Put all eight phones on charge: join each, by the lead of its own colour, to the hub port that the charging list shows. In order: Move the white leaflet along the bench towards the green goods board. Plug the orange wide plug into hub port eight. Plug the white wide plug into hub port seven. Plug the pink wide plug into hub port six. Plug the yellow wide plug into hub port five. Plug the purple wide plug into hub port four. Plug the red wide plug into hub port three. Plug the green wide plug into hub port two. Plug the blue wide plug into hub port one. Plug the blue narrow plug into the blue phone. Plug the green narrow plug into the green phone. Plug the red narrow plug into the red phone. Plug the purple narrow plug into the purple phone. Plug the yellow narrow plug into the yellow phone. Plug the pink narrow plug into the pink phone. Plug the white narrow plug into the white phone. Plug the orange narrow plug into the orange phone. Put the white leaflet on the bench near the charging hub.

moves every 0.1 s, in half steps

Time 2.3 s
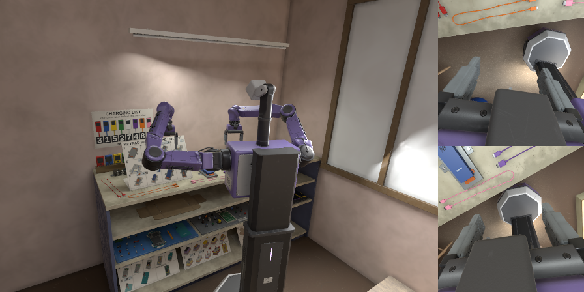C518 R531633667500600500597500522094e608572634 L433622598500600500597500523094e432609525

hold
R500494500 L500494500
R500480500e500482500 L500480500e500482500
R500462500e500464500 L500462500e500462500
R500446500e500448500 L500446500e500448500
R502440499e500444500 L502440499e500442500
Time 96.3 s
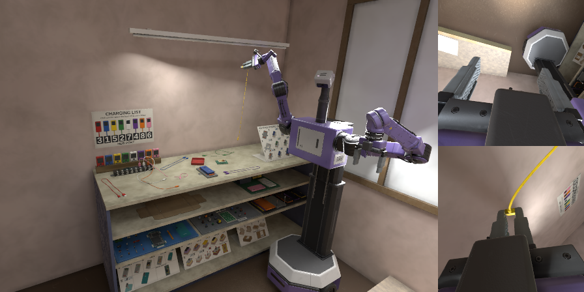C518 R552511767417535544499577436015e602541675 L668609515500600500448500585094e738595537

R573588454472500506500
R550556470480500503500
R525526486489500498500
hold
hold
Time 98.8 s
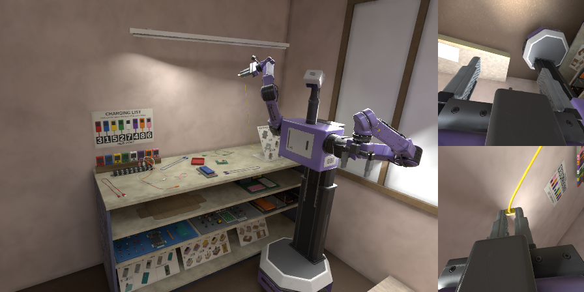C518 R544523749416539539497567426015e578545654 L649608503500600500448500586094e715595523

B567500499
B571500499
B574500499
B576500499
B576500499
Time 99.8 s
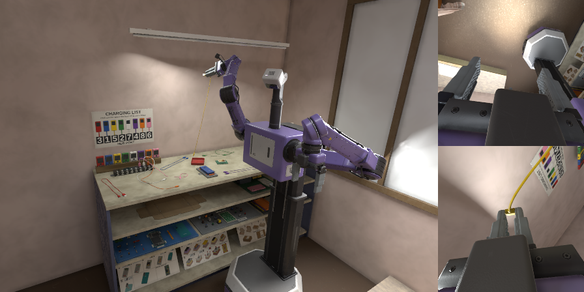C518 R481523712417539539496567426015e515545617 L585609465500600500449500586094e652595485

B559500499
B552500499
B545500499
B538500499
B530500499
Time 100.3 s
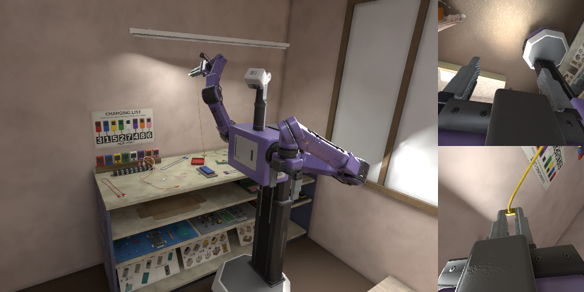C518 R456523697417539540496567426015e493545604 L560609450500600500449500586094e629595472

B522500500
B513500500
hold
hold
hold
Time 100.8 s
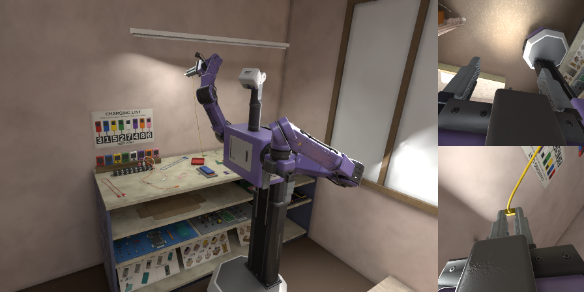C518 R451523694417539540496567426015e488545601 L554609447500600500449500586094e624595469

hold
hold
hold
hold
hold
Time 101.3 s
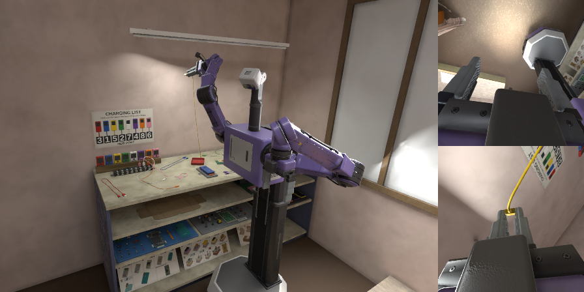C518 R451523694417539540496567426015e488545601 L554609447500600500449500586094e624595469

hold
hold
hold
R493510498500500497500
R488522497502502493500
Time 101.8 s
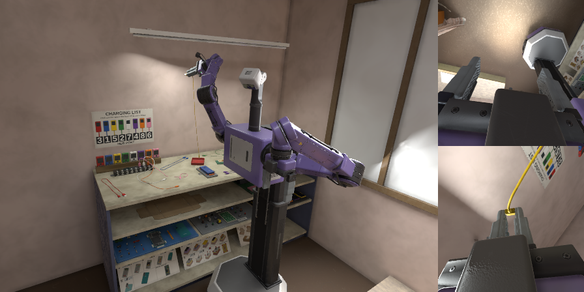C518 R451523694417539540496567426015e488545601 L555609447500600500449500586094e624595469

R474540495508502487500
R460552493513504480500
R443554491521502474500
R433548491527502469500e449548476
R430538493533500467500e447550480
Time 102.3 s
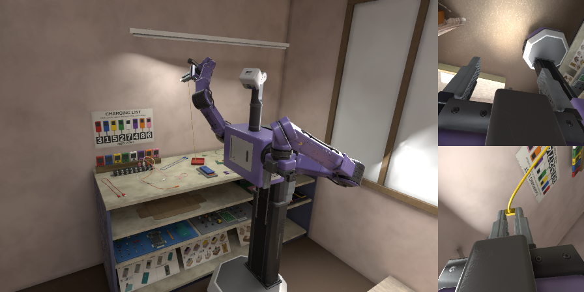C518 R442533693424546546505575434015e481552596 L555609447500600500449500586094e624595469

R428530494536500468500
R428528494536498468500
R430534493534498469500
R433550491532496466500
R434568490529498465500
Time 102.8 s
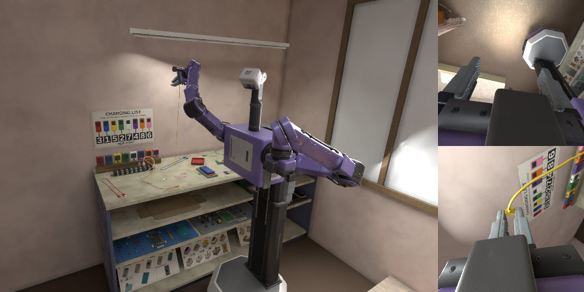C518 R427541691435550558526586456015e471563592 L555608448500600500449500586094e624595469

R438594487525498461500e461576472
R441612485524498459500e463586471
R444624485523496455500e468590471
R445628487525494453500e475592474
R443630488525492451500e479592479
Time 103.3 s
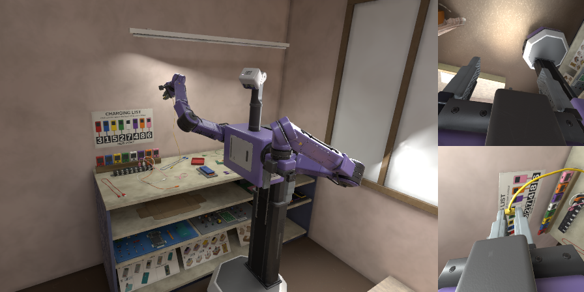C518 R414564688451556567554580473015e463581586 L555609448500600500449500586094e624595469

R443634488524490449500e482590483
R442650483522486446500e490594483
R444670479519482443500e495600484
R443694475518476438500
R438712472514470436500
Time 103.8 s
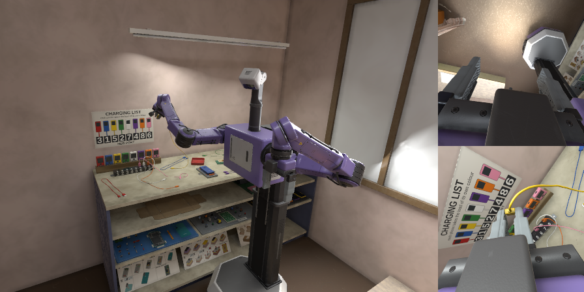C518 R401599685467561572584553493015e461602582 L555608447500600500449500586094e624595469

R428726464510462437500e506592498
R419732459506454438500e502584509
R405726451502446446500e494576522
R396714446497442452500e485560534
R393680445495444466500
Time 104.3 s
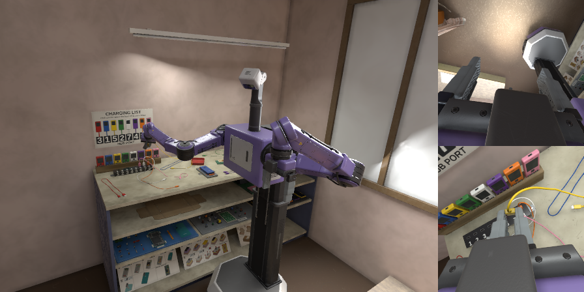C518 R383648676473570566596511527015e461620585 L555608448500600500449500586094e624595469

R399644453493450478500
R415602474492462489500
R434574500494474495500
R451554522
R464542535
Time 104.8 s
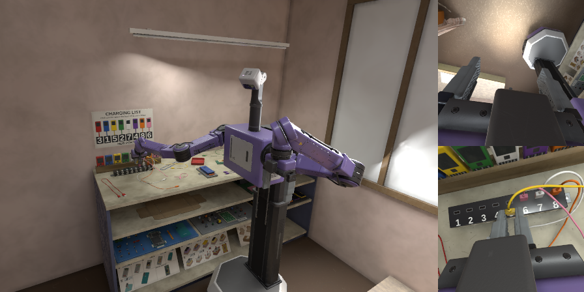C518 R366673671466576555586502551015e455626596 L555609447500600500449500586094e624595469

R473530533
R481518527
R489508516
hold
hold
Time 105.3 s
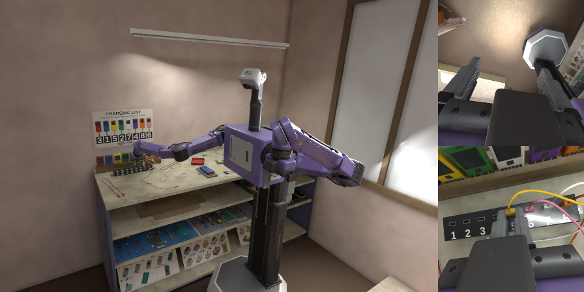C518 R362678677465576554586502552015e452628603 L555608448500600500449500586094e624595469

hold
hold
hold
hold
hold
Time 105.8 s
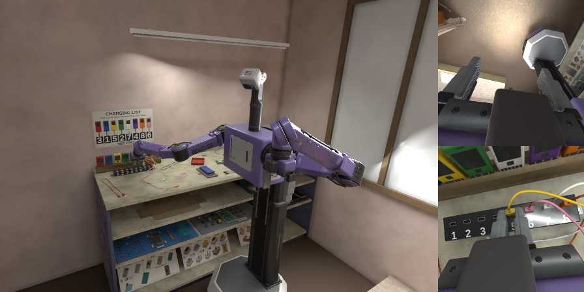C518 R362677677465576554586503552015e452628603 L555609448500600500449500586094e624595469

R498504501500500497500
R497508500
hold
R498506501
R498504501500498500500
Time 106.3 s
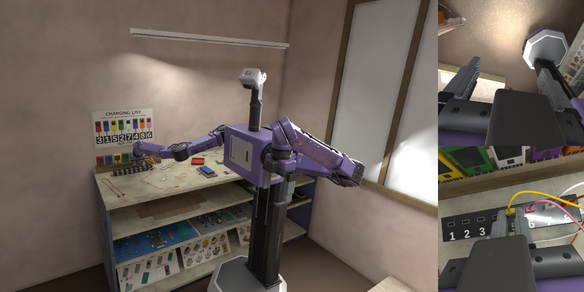C518 R361679677466577554586501552015e452628604 L555608448500600500449500586094e624595469

R500508500
R500514500
R500520500499500498500
R498524501
R498526501
